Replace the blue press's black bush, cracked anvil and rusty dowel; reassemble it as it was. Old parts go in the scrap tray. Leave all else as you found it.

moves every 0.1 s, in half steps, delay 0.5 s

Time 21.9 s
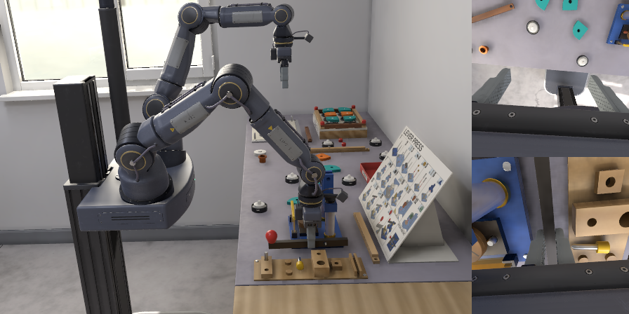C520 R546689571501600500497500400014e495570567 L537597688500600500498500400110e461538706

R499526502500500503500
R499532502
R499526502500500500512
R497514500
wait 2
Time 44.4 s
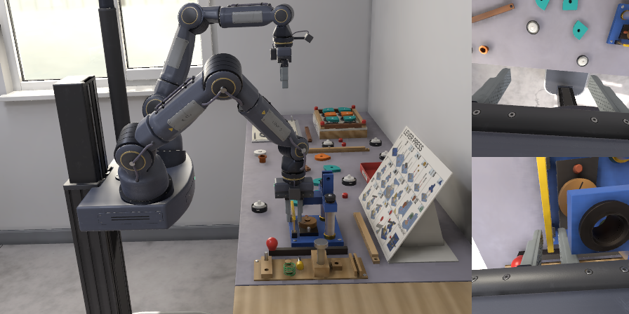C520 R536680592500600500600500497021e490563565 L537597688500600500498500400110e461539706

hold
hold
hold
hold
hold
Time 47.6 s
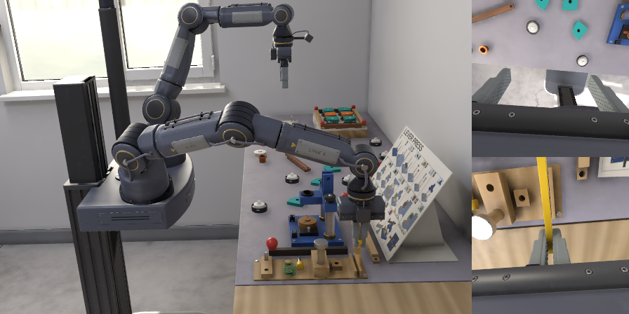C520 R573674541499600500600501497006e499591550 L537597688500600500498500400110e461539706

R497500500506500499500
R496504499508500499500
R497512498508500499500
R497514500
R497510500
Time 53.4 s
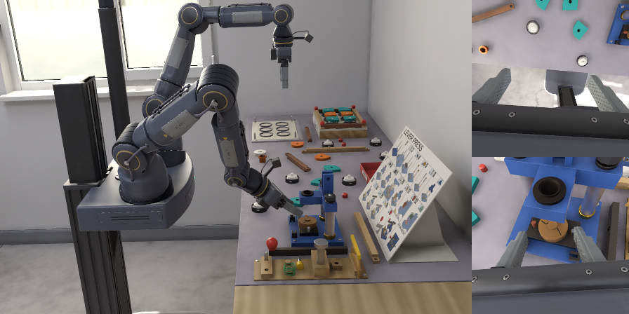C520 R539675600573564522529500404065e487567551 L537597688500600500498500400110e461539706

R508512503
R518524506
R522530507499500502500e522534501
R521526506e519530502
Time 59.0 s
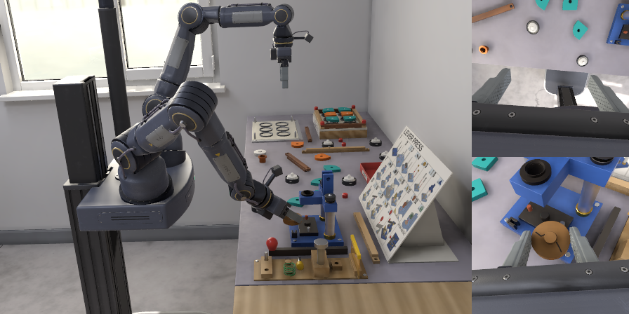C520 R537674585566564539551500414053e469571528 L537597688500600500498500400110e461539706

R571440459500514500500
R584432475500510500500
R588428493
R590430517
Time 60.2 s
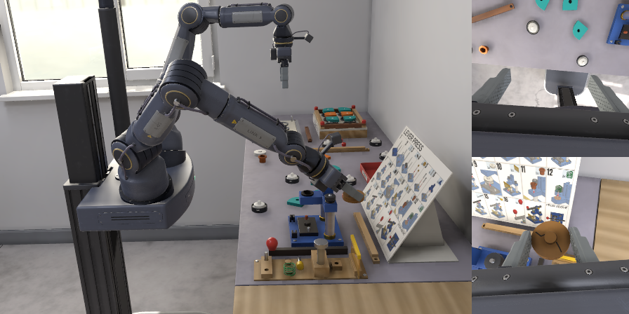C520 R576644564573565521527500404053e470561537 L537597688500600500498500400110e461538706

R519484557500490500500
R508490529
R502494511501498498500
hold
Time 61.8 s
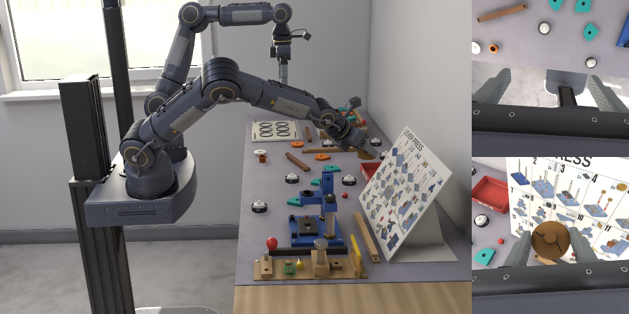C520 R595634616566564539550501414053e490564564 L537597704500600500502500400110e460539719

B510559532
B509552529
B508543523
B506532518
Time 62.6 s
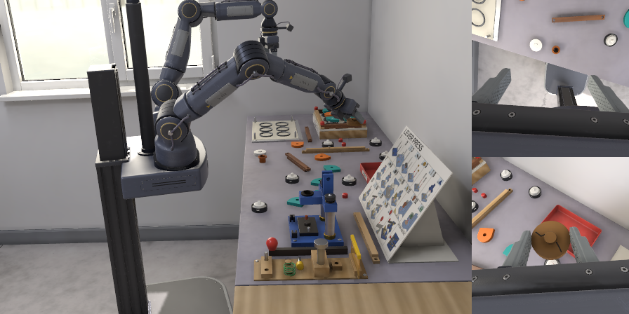C520 R602634701558564550566500424053e509564630 L529597777500600500520500402110e450538776

hold
hold
hold
hold
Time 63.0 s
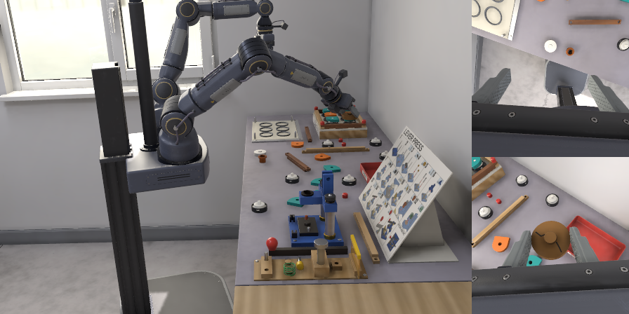C520 R602634716556564552568500427053e511564642 L526597790500600500524500403110e448538787

hold
R511516498500506500500
R527536498500514500500
R544562495500522500500
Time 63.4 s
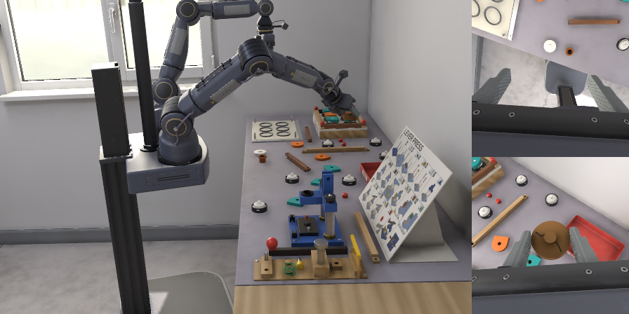C520 R602634716556564552568500427053e511564642 L527597789500600500524500403110e448538787

R558578493498528499500
R566590489498532499500
R568592489501536498500
R568592489501536498500
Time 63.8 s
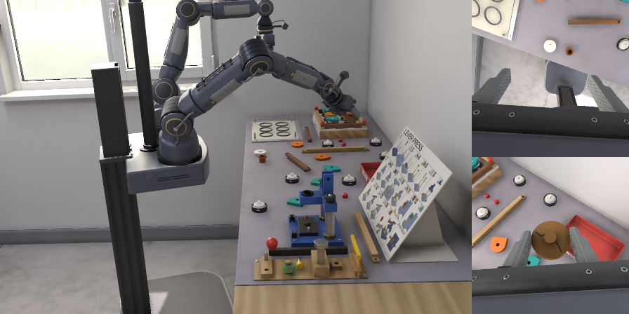C520 R605638716558565550565501424053e513566645 L526597789500600500524500403110e448538787

R566590489500534497500
R553574493498528499500
R539562494498522499500
R522540497500514497500
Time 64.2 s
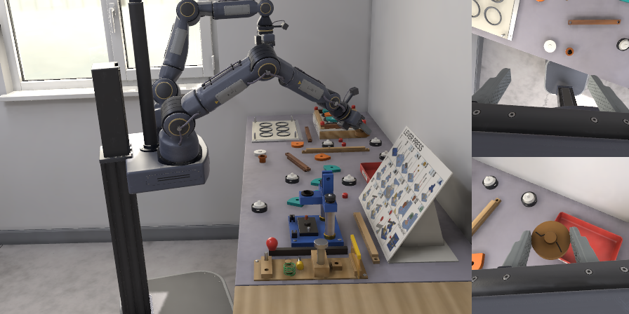C520 R616653714566565538550500414053e518571657 L527597789500600500524500403110e448538787

R510532497
R505528496500504500500
R502536497
R501524498
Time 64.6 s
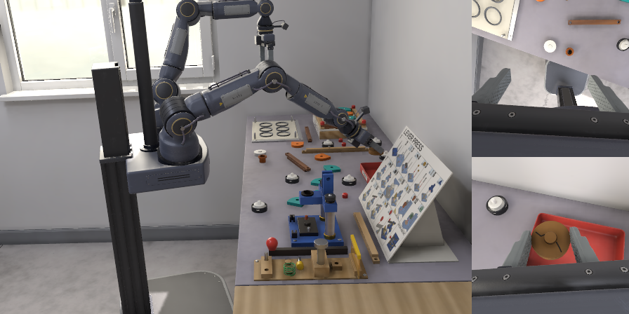C520 R629670713573564524531500405053e524586676 L527597789500600500524500403110e448538787

hold
hold
hold
R497514500
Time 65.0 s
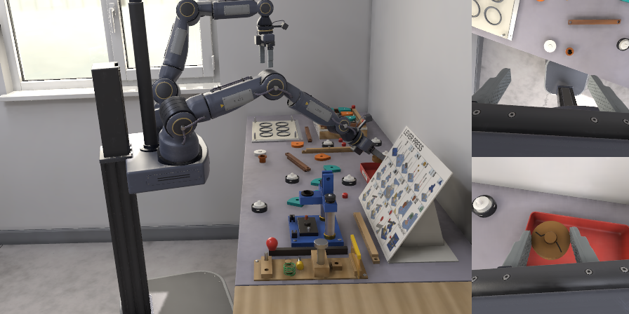C520 R631679713574564519525500403053e525596683 L526597789500600500524500403110e448538787

R496530502
R494544501500502500500
R498542499
R498536499
R497526498501500498510
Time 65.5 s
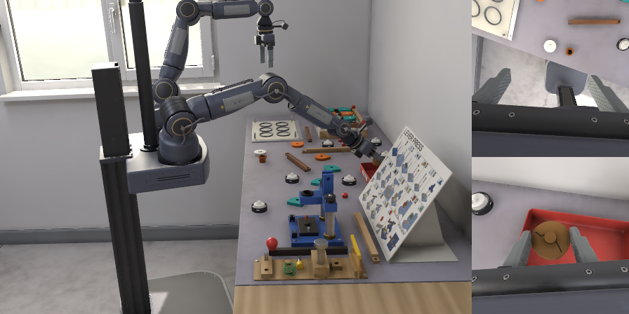C520 R632680712574564519525500403053e526598683 L527597789500600500524500403110e448538787

R497512498
hold
R498498499
hold
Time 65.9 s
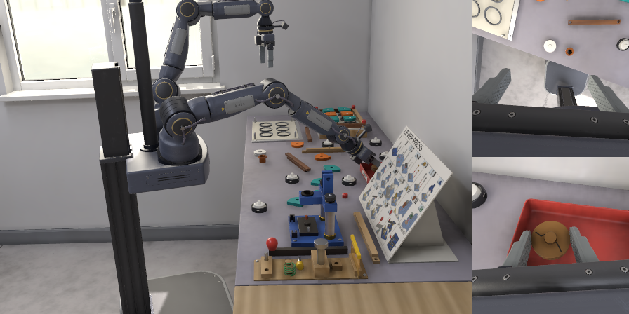C520 R631688713574564519525500403053e526604685 L527597789500600500524500403110e448538787

hold
R497498500
hold
hold
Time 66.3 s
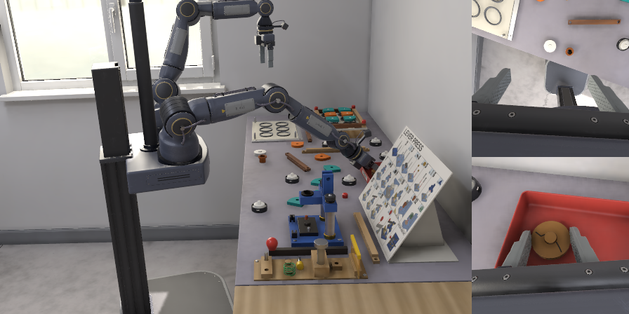C520 R631692713575564519525500403054e526607685 L527597789500600500524500403110e448538787

hold
R498478499
R497456498
R490438487498498503500
R476436472497496508489
R460440447494492511500
R444450428492488514500
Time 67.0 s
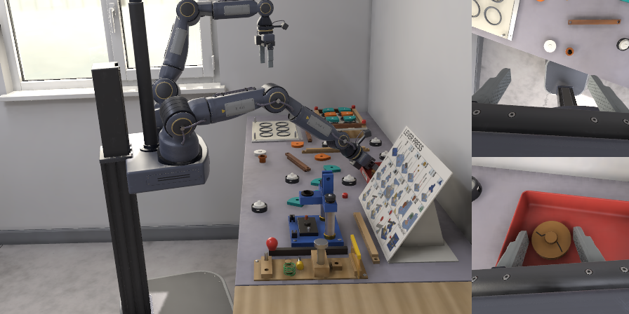C520 R631692713575564519525500403063e526606685 L527597789500600500524500403110e448538787

R436454419491486516500
R433454417490484517500
R432454414490484517500
R432456414490486517500
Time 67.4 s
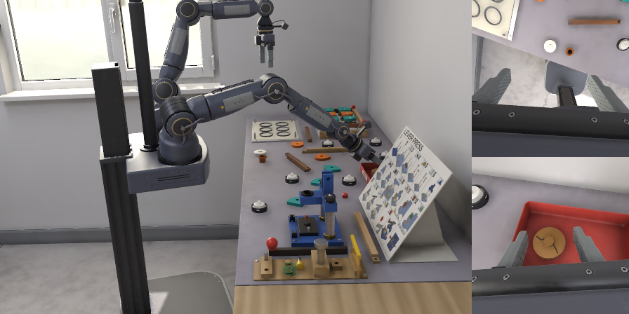C520 R628680709572566519526499404061e525591678 L527597790500600500524500403110e448538787

R432456414488486516500
R431456413487486518500
R432456414488486519500
R434456415490486517500
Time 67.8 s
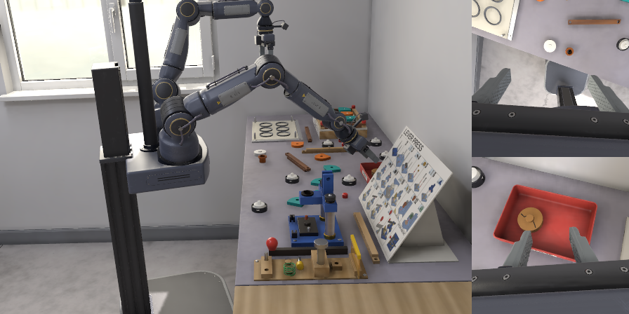C520 R616670693563575521536496407052e520575658 L527597789500600500524500403110e448538787

R432454411490486517500
R432456414490486517500
R433454412488486519500
R432454414488486519500
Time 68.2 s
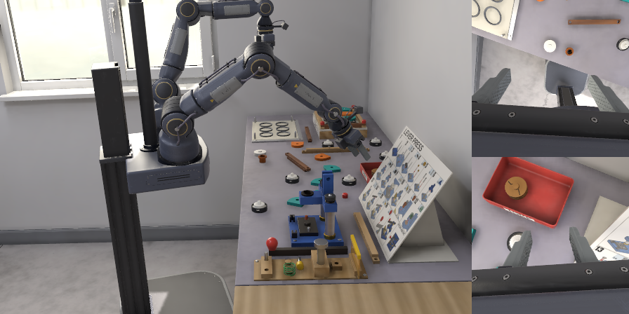C520 R604663677553582520545493411052e514566645 L527597789500600500524500403110e448538787

R432454414490486517500
R431454413490486517500
R432454411490486517500
R432452411490486517500
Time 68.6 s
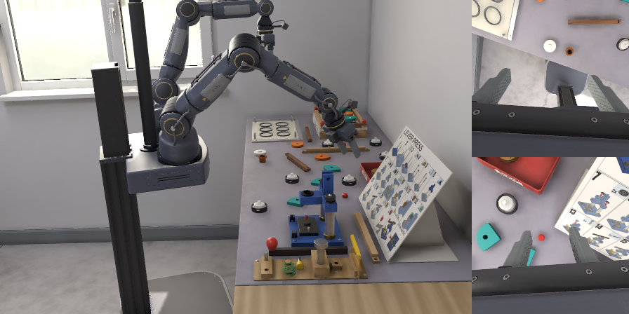C520 R589652658540590518555492417052e500557630 L527597789500600500524500403110e448538787

R432452411490486517500
R432452414488486519500
R432452414488486519500
R432452414488486516500
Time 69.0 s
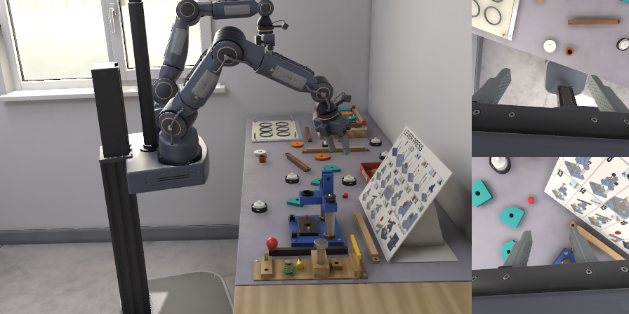C520 R577644642529595515563493423052e491552626 L527597789500600500524500403110e448539787

R434454415488486516500
R439458424489488514500
R451466438493490512500
R465476456496494509500
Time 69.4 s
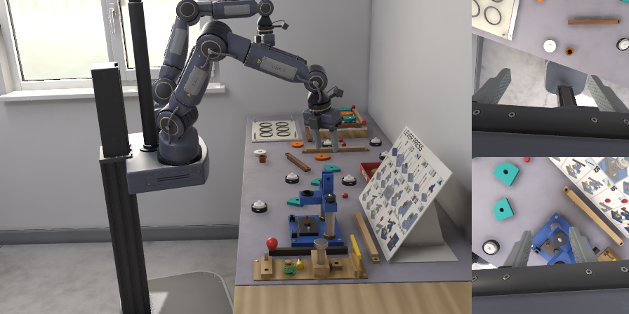C520 R564635624516598510571495430052e482548623 L527597789500600500524500403110e448539787

R480486477496496505500
hold
hold
R499498502
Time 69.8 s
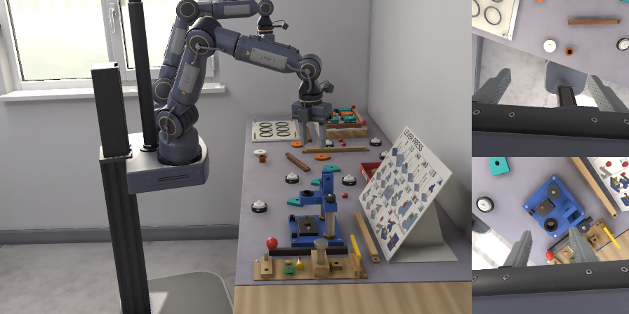C520 R551626607504600503578498438052e475545623 L527597789500600500524500403110e448539787

R496502502
R484518501
R472538501
R468566503
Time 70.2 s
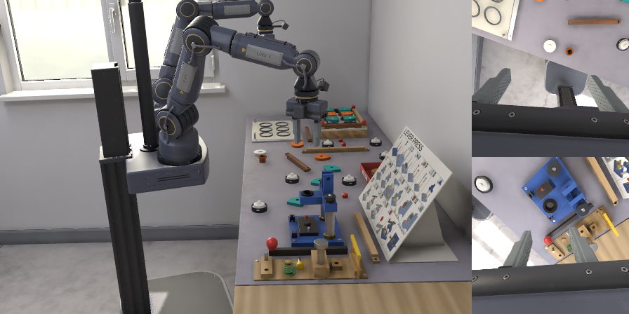C520 R547623601500600500580500440052e474544623 L527597789500600500524500403110e448539787

R475586504
R493598502
R514594501
R527576500
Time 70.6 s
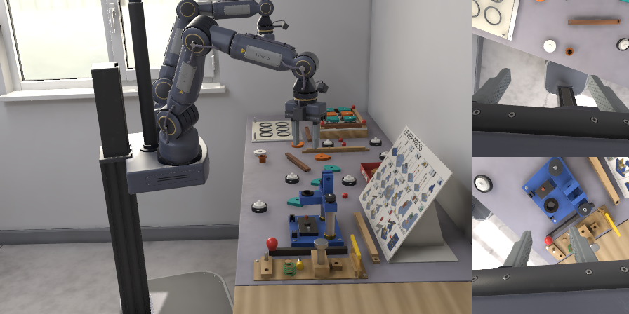C520 R545625601500600500580500440052e473544623 L527597789500600500524500403110e448539787

R527552500e538534479
R517524500
hold
hold
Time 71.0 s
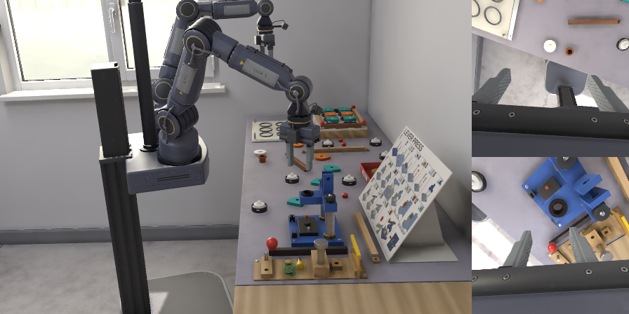C520 R542643601500600500580500440052e475546621 L527597789500600500524500403110e448539787

hold
R497498500499500502500
hold
R499506502
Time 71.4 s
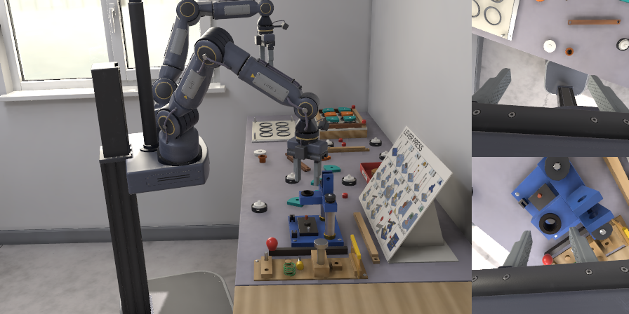C520 R547653601500600500580500440052e482552617 L527597789500600500524500403110e448538787

R499520502
R498530503
R496532502
R497528500
R497526500
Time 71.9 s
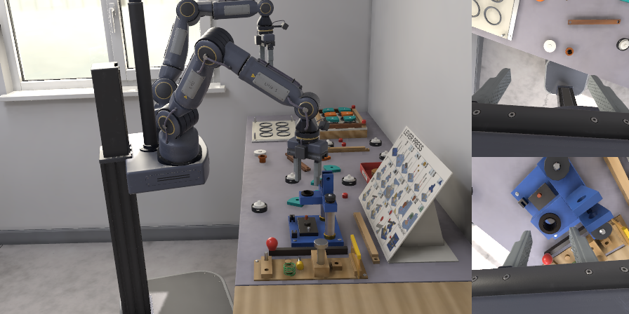C520 R547653601499600500580500440052e483552617 L527597789500600500524500403110e448538787

R499518502
hold
hold
R497498500
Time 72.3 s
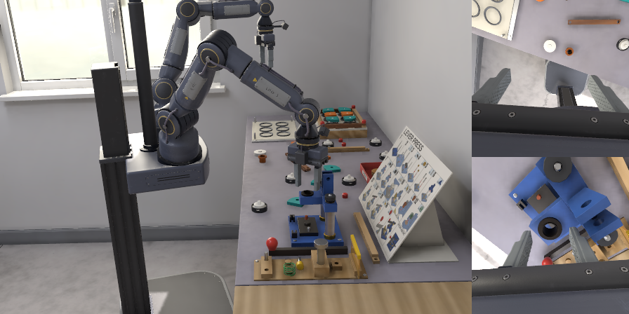C520 R547658601499600500580500440052e485554616 L527597789500600500524500403110e448538787

R497498500498500499460
R497498500500500500460
R499498502500500500460
hold
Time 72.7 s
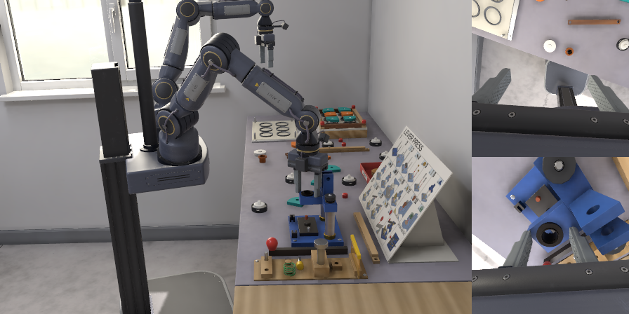C520 R547662601499600500580500440052e486556615 L527597789500600500524500403110e448538787

hold
R497498500501500498461
hold
hold
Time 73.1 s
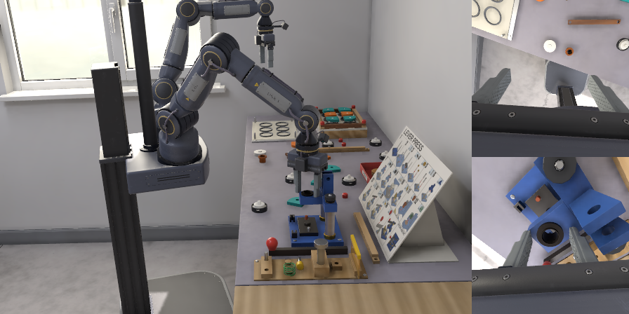C520 R547662601499600500580500440052e486556615 L527597789500600500524500403110e448538787

hold
hold
hold
hold
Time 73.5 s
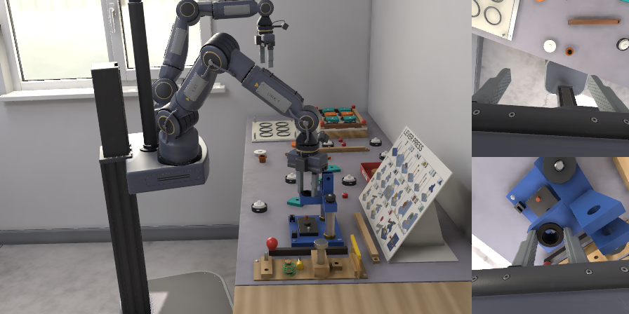C520 R547662601500600500580500440037e486556615 L527597789500600500524500403110e448538787

R497494500498504499500
R497490500498508499500
R497488500498518499500
R497488500500528500500
R499488502500536500500
R499488502500540500500
R499488502498542499500
R499488502498542499500
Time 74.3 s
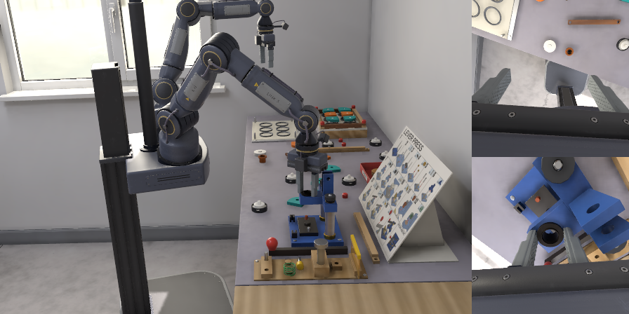C520 R547662601500600500578500438037e486556616 L527597789500600500524500403110e448539787

R499488502500542500500
R497488500500544500500
R497488500500544500500
R500488500500542497500
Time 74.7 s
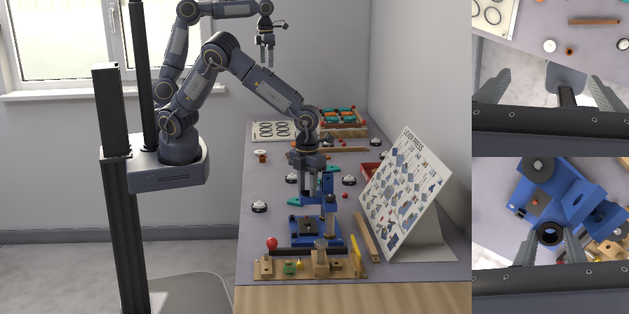C520 R547662601500600500561500421036e487555617 L527597789500600500524500403110e448538787

R500488500498542499500
R498488499498544499500
R498488499498542499500
R498488499498542499500
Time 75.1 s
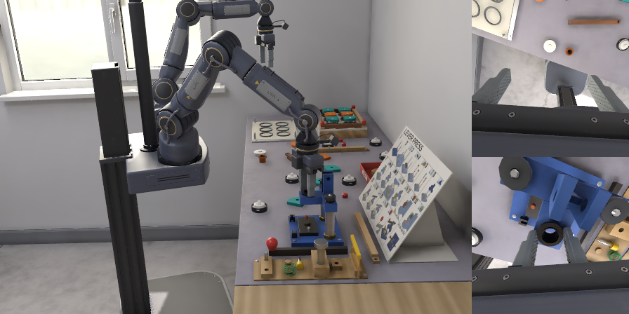C520 R547661601499600500532500405036e488554619 L527597789500600500524500403110e448538787

R498488499498542499500
R498488499498542499500
R498488499498542499500
R498486499498544499500
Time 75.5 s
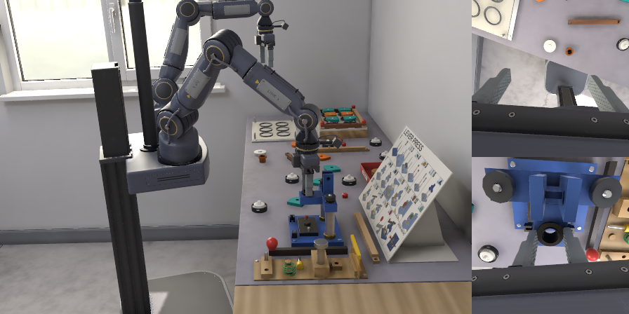C520 R547661601499600500508500400036e488554620 L527597789500600500524500403110e448538787

R498486499498544499500
R498486499498542499500
R498488499498542499500
R498488499498544499500
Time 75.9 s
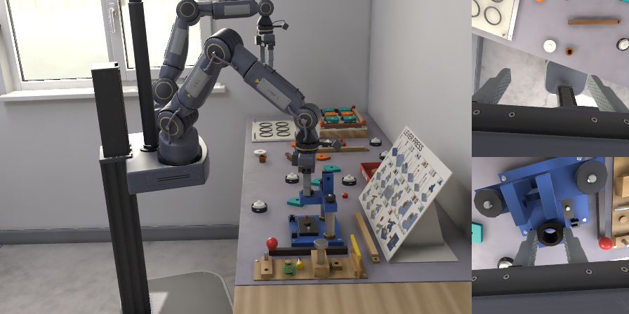C520 R547661602499600500480500402036e489553622 L527597789500600500524500403110e448538787

R498488499497542498500
R498488499498542499500
R498486499498542499500
R498486499498540499500
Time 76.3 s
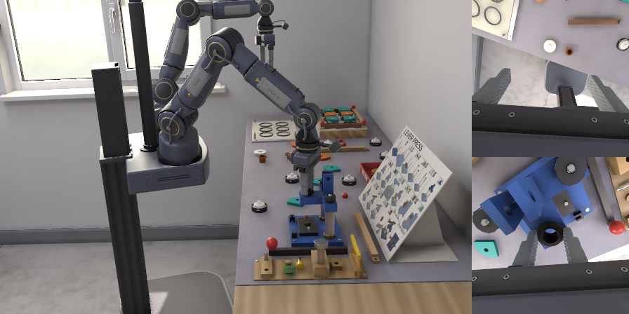C520 R547660602499600500452500412036e490553623 L527597789500600500524500403110e448538787

R497488498498532499500
R497488498498524499500
hold
hold
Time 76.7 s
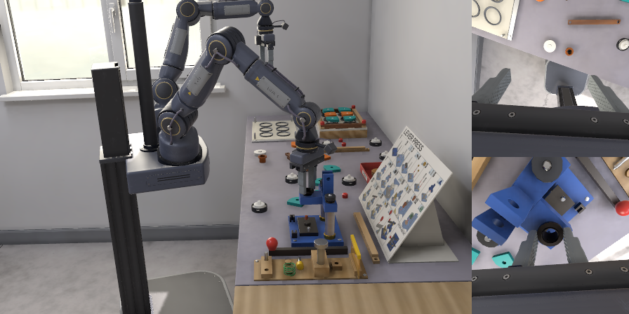C520 R547660602500600500427500431036e490552625 L527597789500600500524500403110e448538787

hold
R497492498
R497496498
R497498498
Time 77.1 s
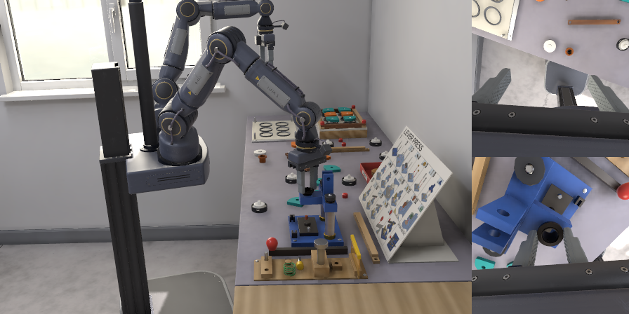C520 R547660602500600500417500444036e491552626 L527597789500600500524500403110e448538787

R497500498
R497498498497498500500
R497496498497492500500
R497494498497480500500
R497494498498468499500
R498494499498460499500
R498492499498458499500
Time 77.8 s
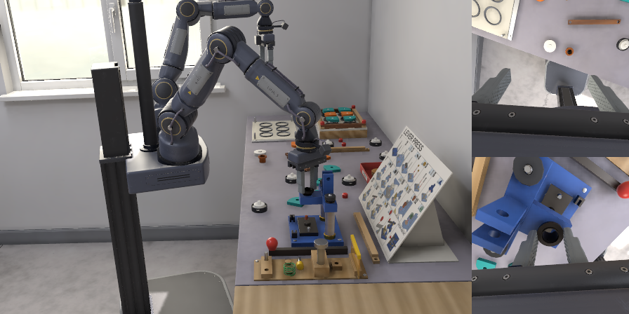C520 R547660602500600500417500445036e491552626 L527597789500600500524500403110e448538787

R498492499500456500500e492502487
R498492499500456500500e491502486
R498492499498454499500
R498492499498454499500
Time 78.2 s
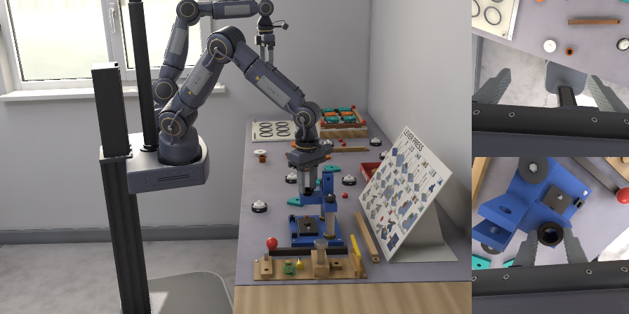C520 R547660602500600500423500437036e490552626 L527597789500600500524500403110e448538787

R498490499498454499500
R498490499498454499500
R498490499498454499500
R498490499498454499500
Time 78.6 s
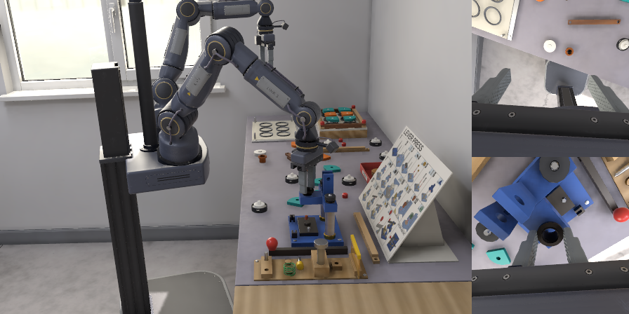C520 R547659602500600500446500416036e489552623 L527597789500600500524500403110e448538787

R498490499498454499500
R498490499498454499500
R498490499498454499500
R498490499498456499500
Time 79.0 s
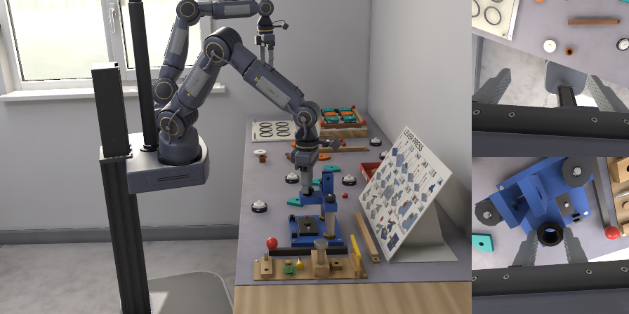C520 R547659601500600500468500405036e488552622 L527597789500600500524500403110e448538787

R500488500498454499500
R500488500498454499500
R500488500498454499500
R499488502498456499500
